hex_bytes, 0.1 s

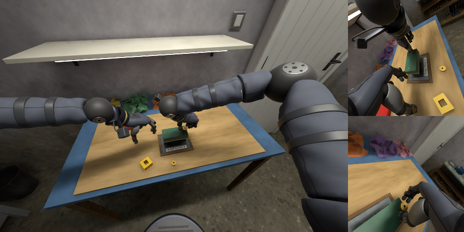R 55 436 379, -1 100 1, 77 0 64, 29, tips 16 25 125, 24 69 126, 7 69 125, -10 40 66, -21 40 59. L -128 413 313, 0 100 -1, -74 0 -67, 71, tips 15 -4 125, 24 -89 126, 6 -89 125, -10 -40 66, -21 -39 60. Base. Head -2 43. Camera 557, 0 69 73, 100 0 0

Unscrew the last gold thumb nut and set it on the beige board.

800800800800800800B1A800800800800800800800800800800800800800800800800800800800800800441800800800800800800800800800800800800800800800800800800800800
